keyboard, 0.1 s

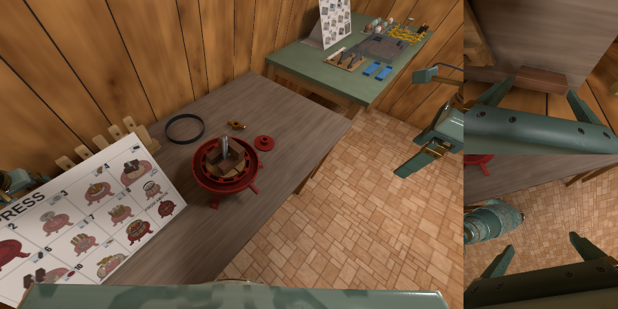R 376 307 234, -1 100 1, 72 0 69, 110. L -686 580 283, -24 93 27, -77 -1 -64, 110. Base. Camera 631, 0 80 61, 100 0 0

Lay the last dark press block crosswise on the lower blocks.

L> f6
